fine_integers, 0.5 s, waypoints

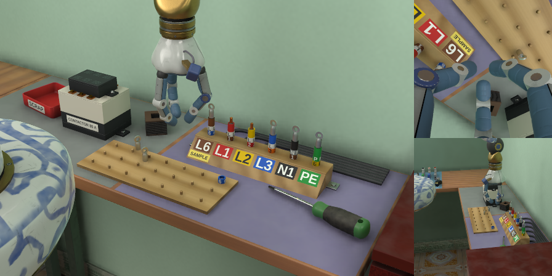R 503 35 811, 0 0 -100, -46 89 0, 18, tips 0 -17 146, 14 8 147, -15 9 147. Base. Camera -151 -544 1243, 69 54 -48, 62 -78 1
50279,3524,81056,7372,-30513,1,1771,0,-1682,14619,1443,830,14692,-1459,892,14684,0,0,0

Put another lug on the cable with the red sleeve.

45214,7698,76436,15625,-27240,-42,1788,0,-1614,14619,1437,815,14695,-1443,894,14687,5,-2,3
